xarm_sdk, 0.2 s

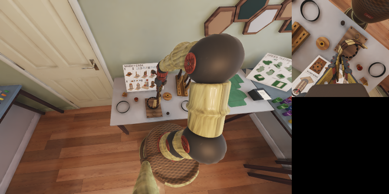R 471 -61 226, 2 -1 -100, -49 87 -2, 6. Base. Camera 33 174 946, 48 -13 -87, -26 -97 0
arm.set_servo_cartesian([471.3, -61.2, 226.2, -179.0, 1.0, -150.9])
arm.set_gripper_position(36)
base.move(0.0, 0.0, 0.0)

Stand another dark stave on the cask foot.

arm.set_servo_cartesian([462.7, -60.8, 197.9, -180.4, -0.1, -151.0])
arm.set_gripper_position(0)
base.move(0.0, -0.1, 0.0)
